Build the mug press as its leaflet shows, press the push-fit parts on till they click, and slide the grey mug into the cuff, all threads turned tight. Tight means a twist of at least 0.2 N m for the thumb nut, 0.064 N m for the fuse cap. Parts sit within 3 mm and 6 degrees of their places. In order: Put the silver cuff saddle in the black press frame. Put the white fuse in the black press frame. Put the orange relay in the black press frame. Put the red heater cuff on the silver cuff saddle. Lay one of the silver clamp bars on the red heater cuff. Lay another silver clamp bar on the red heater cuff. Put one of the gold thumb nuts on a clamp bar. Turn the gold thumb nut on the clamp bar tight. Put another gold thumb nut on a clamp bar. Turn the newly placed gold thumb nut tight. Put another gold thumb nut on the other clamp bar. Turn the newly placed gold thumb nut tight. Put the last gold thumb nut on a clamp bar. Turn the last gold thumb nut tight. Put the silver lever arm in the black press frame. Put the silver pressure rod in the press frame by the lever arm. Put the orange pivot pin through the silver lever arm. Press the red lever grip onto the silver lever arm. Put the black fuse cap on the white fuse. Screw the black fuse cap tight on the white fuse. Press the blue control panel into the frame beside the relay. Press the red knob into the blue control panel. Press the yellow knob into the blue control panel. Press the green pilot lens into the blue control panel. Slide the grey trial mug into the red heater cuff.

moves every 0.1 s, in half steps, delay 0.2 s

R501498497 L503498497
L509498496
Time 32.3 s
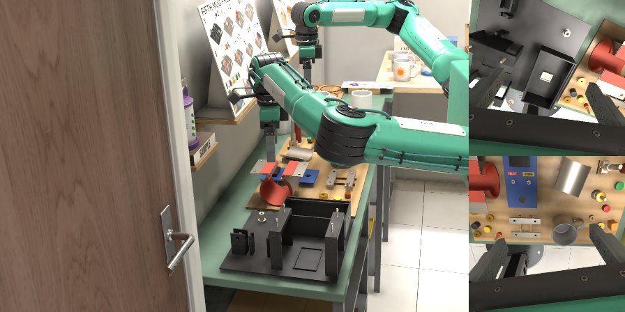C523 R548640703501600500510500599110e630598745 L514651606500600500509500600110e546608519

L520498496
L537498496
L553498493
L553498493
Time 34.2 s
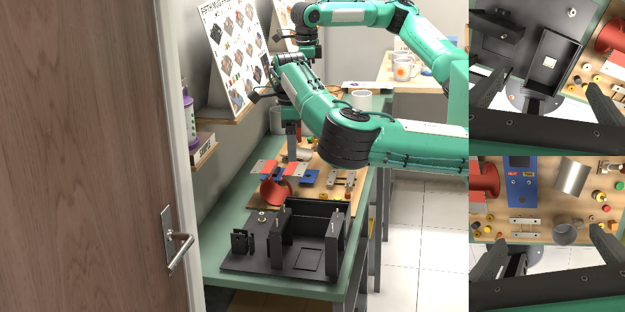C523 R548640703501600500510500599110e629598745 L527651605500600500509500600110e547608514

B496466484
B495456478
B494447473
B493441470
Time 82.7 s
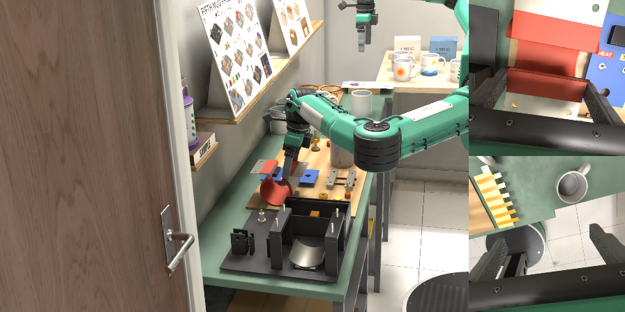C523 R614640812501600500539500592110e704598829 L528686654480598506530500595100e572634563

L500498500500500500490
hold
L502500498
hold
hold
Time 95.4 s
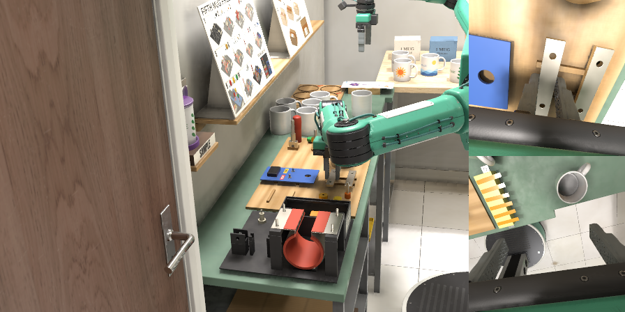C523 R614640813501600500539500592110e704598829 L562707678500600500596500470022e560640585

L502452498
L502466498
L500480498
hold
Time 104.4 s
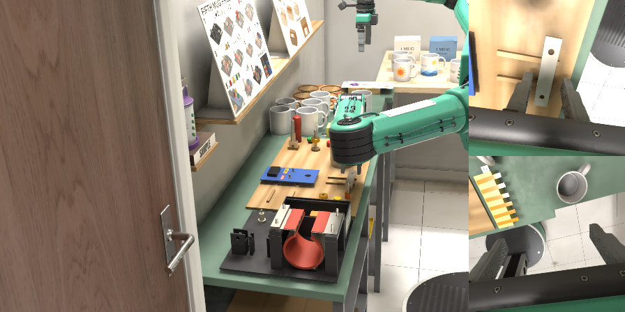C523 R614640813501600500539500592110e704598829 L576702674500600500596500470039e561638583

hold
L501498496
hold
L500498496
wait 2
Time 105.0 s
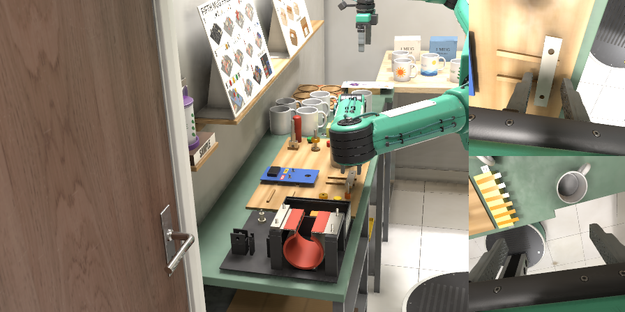C523 R614640813501600500539500592110e704598829 L576702674500600500596500470039e562638582

hold
L502504498
L502510498
L502518498
L502522500
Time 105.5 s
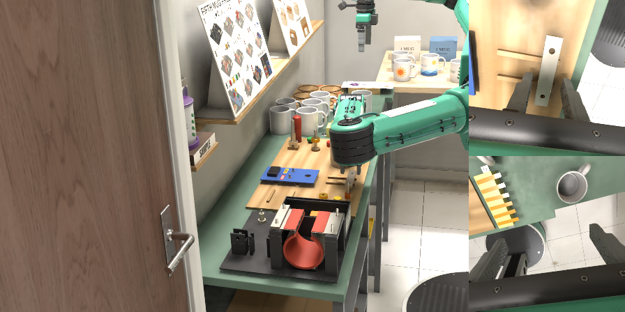C523 R614640813501600500539500592110e704598829 L576702674500600500596500470039e562638582

L502520500
L500514498
hold
hold
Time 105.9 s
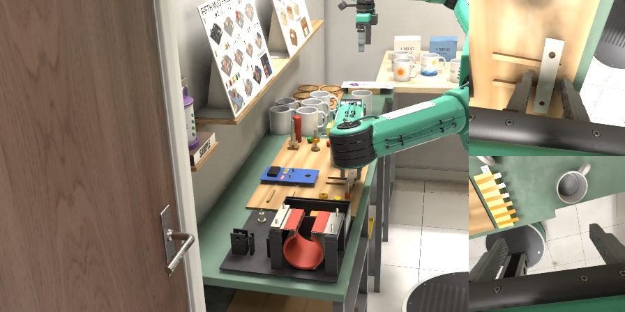C523 R614640813501600500539500592110e704598829 L576706674500600500596500470039e562641582

hold
L502500500500500500462
hold
hold
L502498498
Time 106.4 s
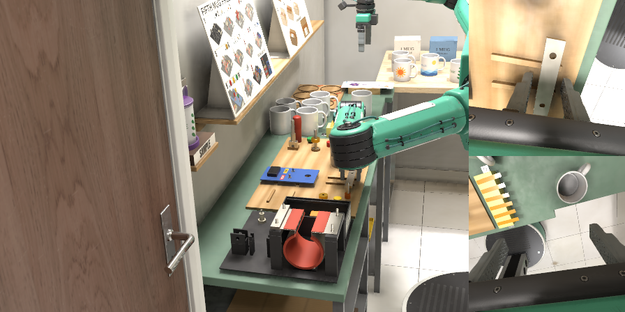C523 R614640813501600500539500592110e704598829 L576707674500600500596500470039e562641582

hold
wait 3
L502488498e498486502
L500476498e499482504
L500458500
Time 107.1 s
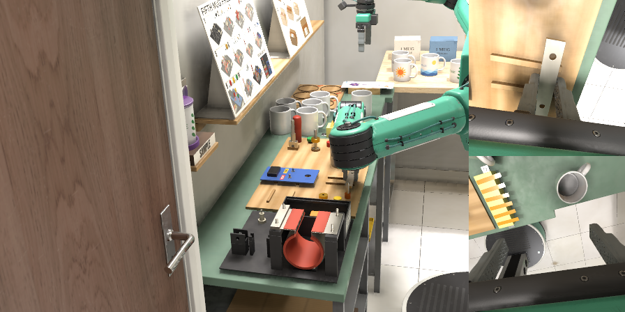C523 R614640813501600500539500592110e704598829 L576707674500600500596500470022e562641582

L502448500
L502452498
L500468498
L500482498
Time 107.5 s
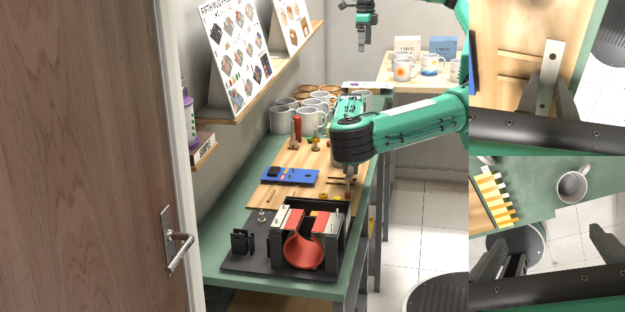C523 R614640813501600500539500592110e704598829 L576700674500600500596500470022e561637582

hold
hold
hold
L498492482
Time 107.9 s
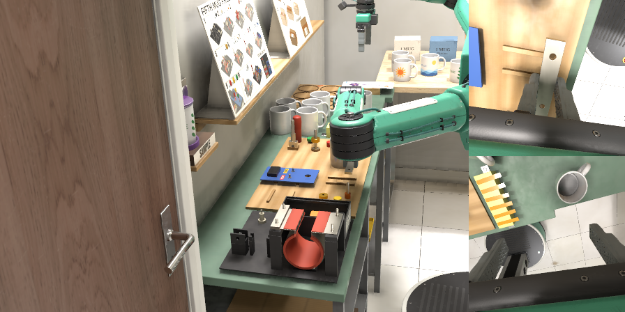C523 R614640813501600500539500592110e704598829 L576696674500600500596500470022e561635582

L491486463
L484472431
L478462406
L474456388
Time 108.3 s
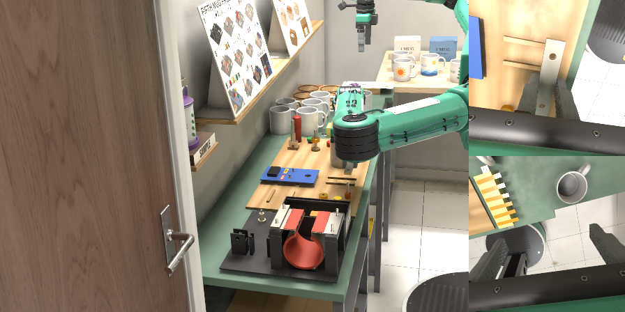C523 R614640813501600500539500592110e704598829 L575694669500600500596500470022e563634578

Re496496498 L472456383e579480392
L472456383e586482399
L472456383e590492408
L471460381e594498416
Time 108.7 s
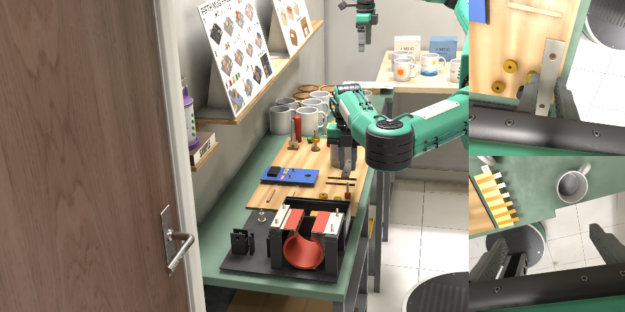C523 R614640812501600500539500592110e705598829 L569686646500600501595501470022e577631556

L469466381
L469472379
L471478379
L469480379
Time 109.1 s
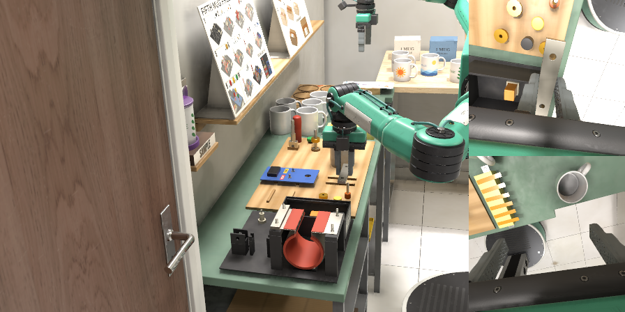C523 R614640812501600500539500592110e704598829 L562678622500600501595500470022e597630538

L469480379
L469478379
L471480379
L469486381500500500500e552508484
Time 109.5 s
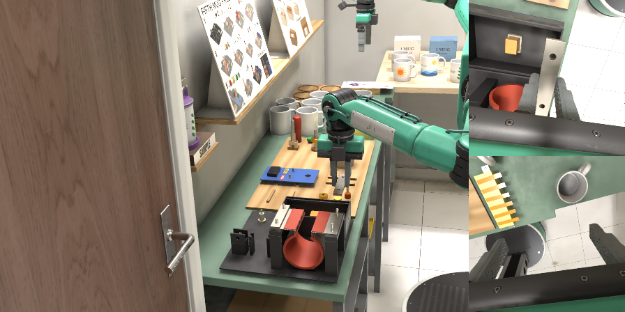C523 R614640812501600500539500592110e704598829 L556674597500600501595500470022e615631527

L472492383e541508489
L476500400e530506494
L480506422e518504498
L488512455
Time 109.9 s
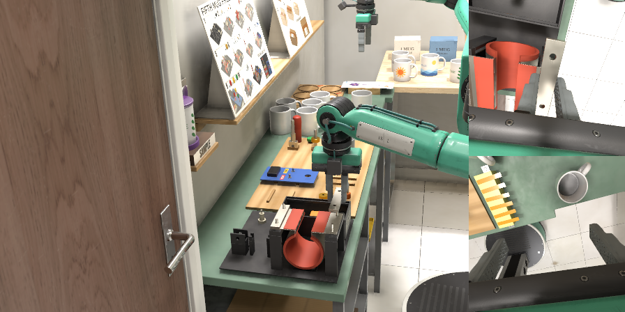C523 R614640812501600500539500592110e704598829 L549672572500600502595500470022e627633523

L494510481
L500506496
hold
hold
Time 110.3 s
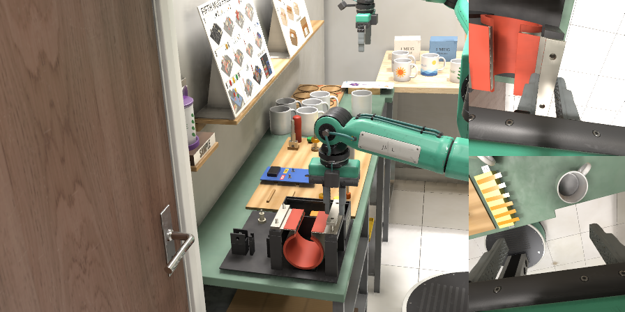C523 R614640812501600500539500592110e704598829 L547675564500600501595500470022e630633522

L502496500
hold
hold
L502496502
L502496504
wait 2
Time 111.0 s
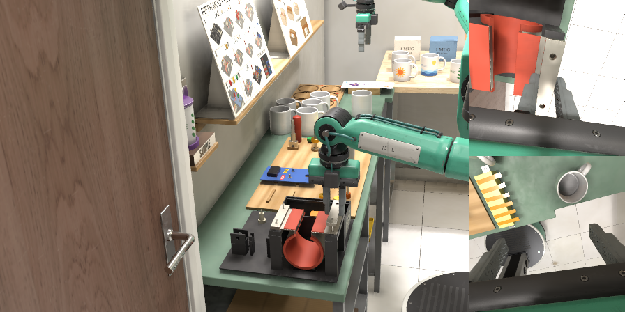C523 R614640812501600500539500592110e704598829 L547675564500600501595500470022e630633522

hold
L502500500
L504502498
L504504498
L502504500
L502504502
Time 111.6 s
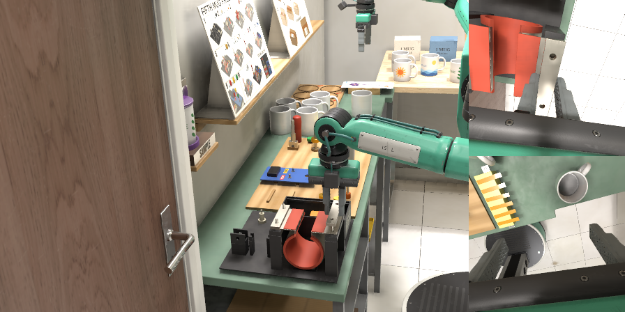C523 R614640812501600500539500592110e704598829 L547675564500600501595500470022e630633522

L502506500
hold
hold
hold
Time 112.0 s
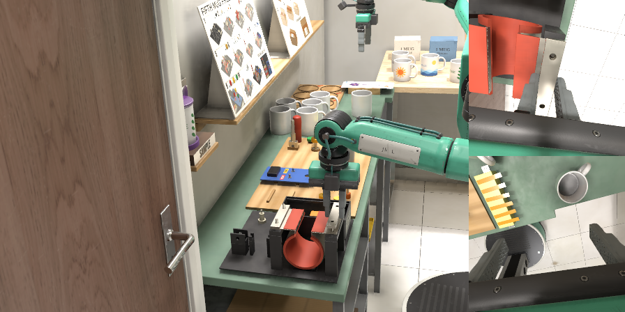C523 R614640812501600500539500592110e704598829 L547677564500600501595500470022e630633522

L502502502
L502508502
L502512500
L502512500
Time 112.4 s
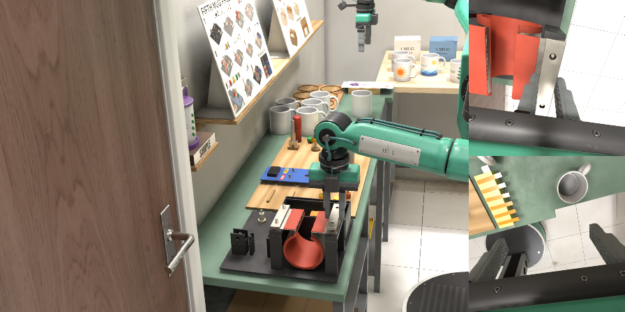C523 R614640812501600500539500592110e704598829 L547678564500600501595500470022e630633522

L502510500
L502506502500500500513
hold
hold
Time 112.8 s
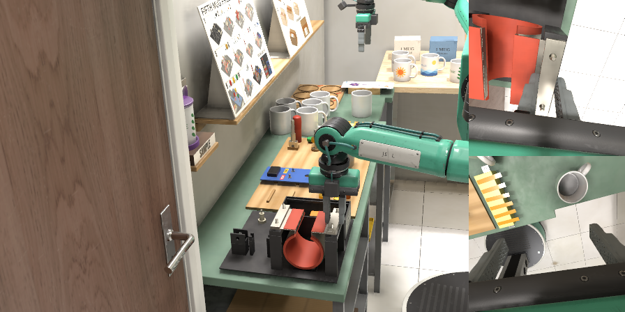C523 R614640812501600500539500592110e704598829 L547681564500600501595500470022e630633522

L504498500
L504496500
L502488500
L502480500
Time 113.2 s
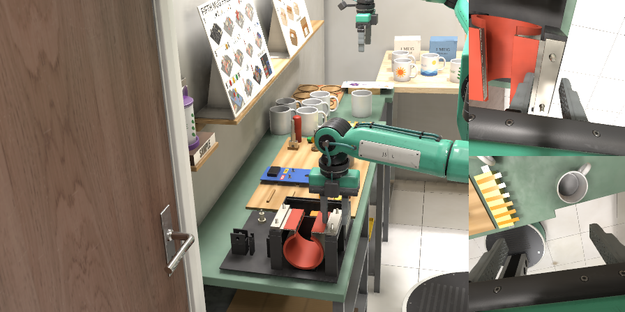C523 R614640812501600500539500592110e704598829 L547681564500600501595500470035e630633522

L502472504498498500500
L504468514498494502509
L511478539500480502500
L518492564500466500500
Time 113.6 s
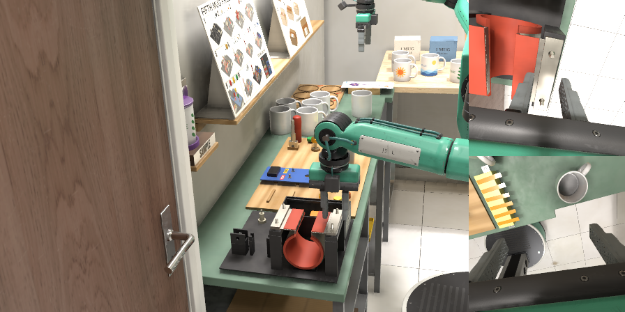C523 R614640812501600500539500592110e704598829 L547677564500600501596500471035e630633522

L523504590500454500500
L526510610500446500500
L528512617500440500500
L530512617500438500500
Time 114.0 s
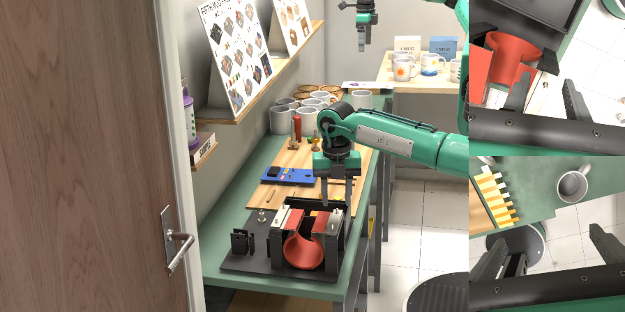C523 R614640812501600500539500592110e704598829 L551676579499600500600501497044e626632523

L530512617500438500500
L531512619502438500500
L530512617502438500500
Re500500500 L530516613502440500500e413492549
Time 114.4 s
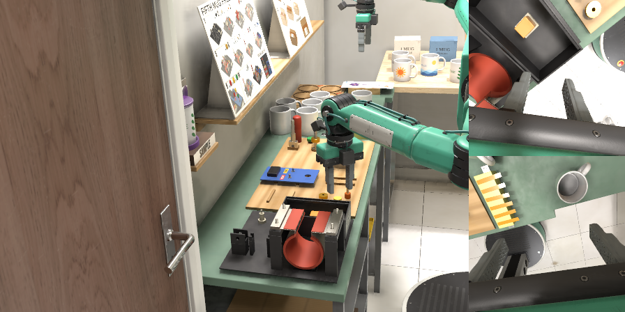C523 R614640812501600500539500592110e704598829 L557679603499600499592501540044e614631528

L524530598500446500500
L519548574500452502500
L513576543502464500500
L508590517502474500500
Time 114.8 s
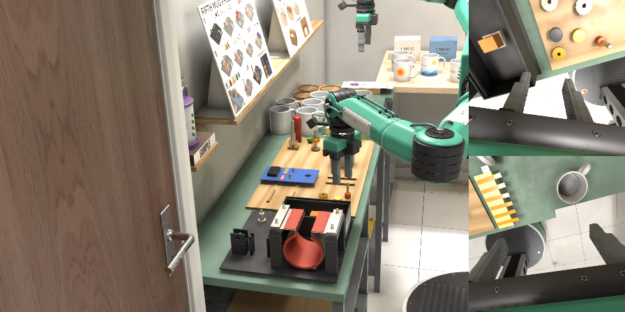C523 R614640813501600500539500592110e704598829 L562684625499600499568501573044e597630537

L504578502502484500500
L502550500502490502500
L500524500
L500506500500498500500
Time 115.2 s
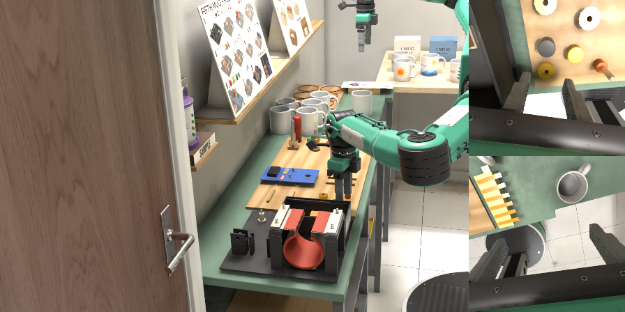C523 R614640812501600500539500592110e704598829 L563700629500600500555500584044e592634541

hold
hold
hold
hold
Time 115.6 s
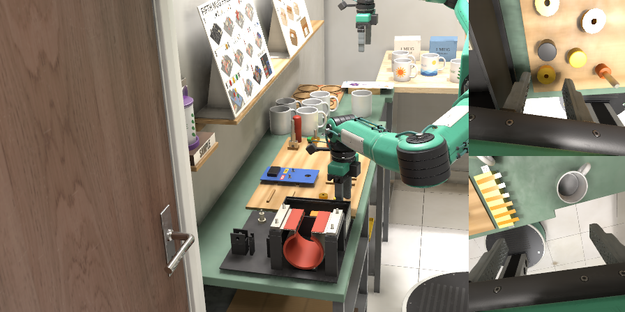C523 R614640812501600500539500592110e704598829 L563702629500600500553500585044e591635542

L502498498
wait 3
L502502500
L502506500
L502514498
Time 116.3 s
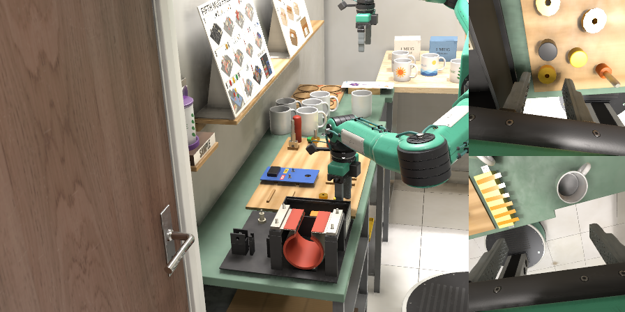C523 R614640812501600500539500592110e704598829 L563702629500600500553500585044e592634541

L502518498
L502522500
L502522500
L500516500
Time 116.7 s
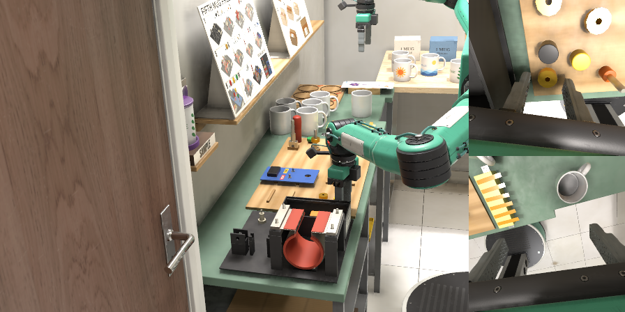C523 R614640812501600500539500592110e704598829 L563705629500600500553500585044e592635541

L502510500
hold
hold
hold
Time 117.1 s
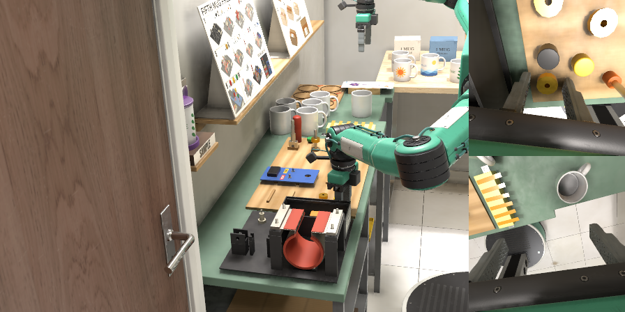C523 R614640812501600500539500592110e704598829 L563709629500600500553500585044e591636542

L500498500500500500460
L502498498500500500460
L502498500500500500467
L502498500
hold
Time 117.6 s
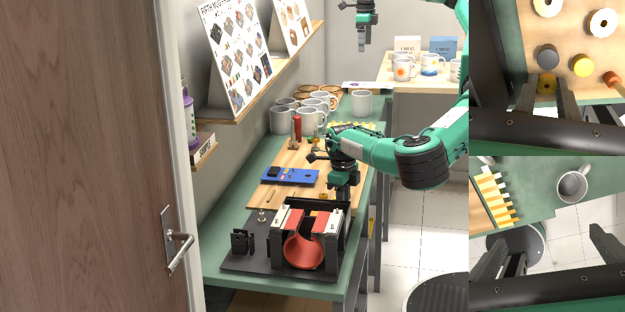C523 R614640812501600500539500592110e704598829 L563709629500600500553500585024e591636542

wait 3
L502488498
L502476500
L502460500
L502450500
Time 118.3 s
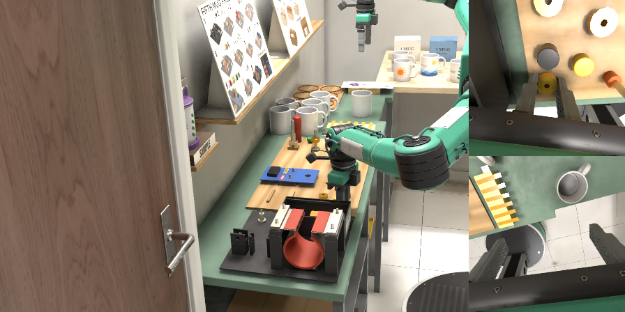C523 R614640812501600500539500592110e704598829 L563708629500600500553500585024e591636542

L500454500
L500468500
L502484498
hold
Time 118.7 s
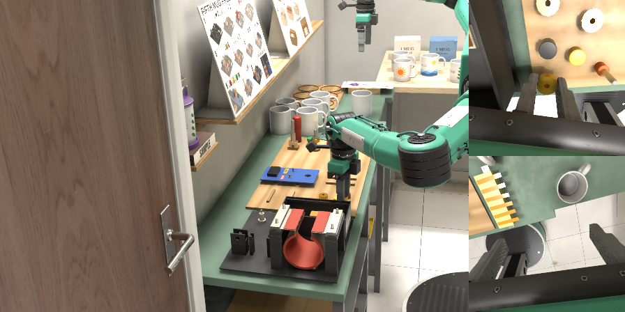C523 R614640812501600500539500592110e704598829 L563699629500600500553500585024e592634541

hold
L502498500
L500496500
L495484493500496502500
L488466483500490502500
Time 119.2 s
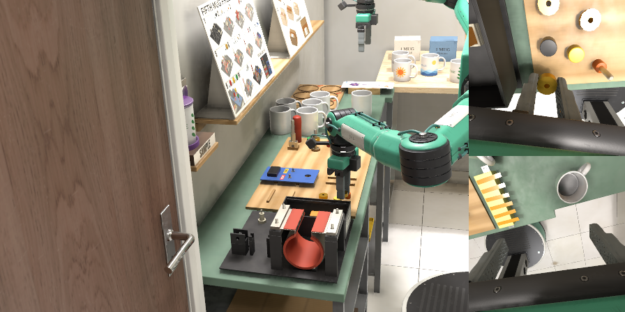C523 R614640812501600500539500592110e704598829 L563698629500600500553500585024e592634541

L478438468500480500500
L468420456500472500500
L461422444500462500500
L456436439498454500500
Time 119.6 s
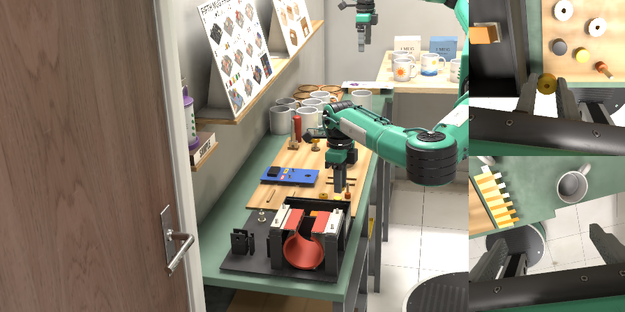C523 R614640812501600500539500592110e704598829 L559689624499600500545500589024e595633539

L452458435498444498500
L450476434500438500500
L449488432500434500500
L449488432500434502500
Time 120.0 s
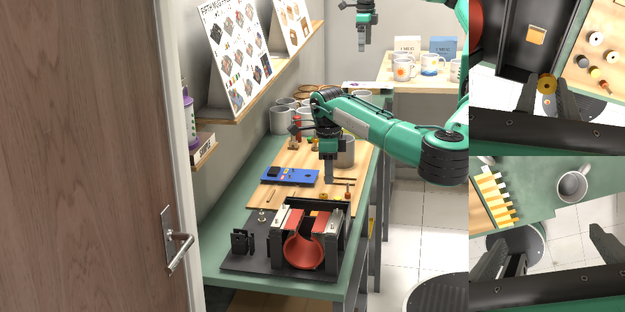C523 R614640812501600500539500592110e704598829 L549677612500600500511500599024e600631535

L449486432498434502500
L449486430498434500500
L449488432500434500500
L449488432500436502500
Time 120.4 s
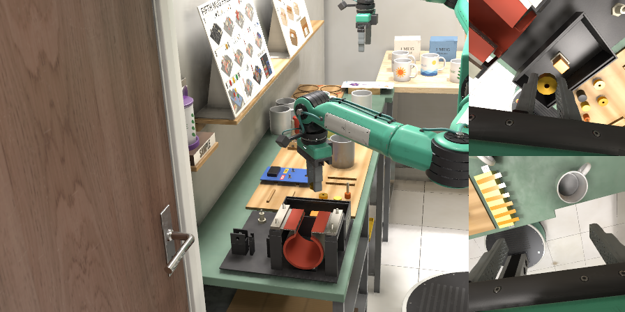C523 R614640812501600500539500592110e704598829 L538675598500600500463500593024e604631533

L449486432498436502500
L449486432498434500500e493494507
Re496506502 L447488428500438500500e489490507
L444490424500444502500
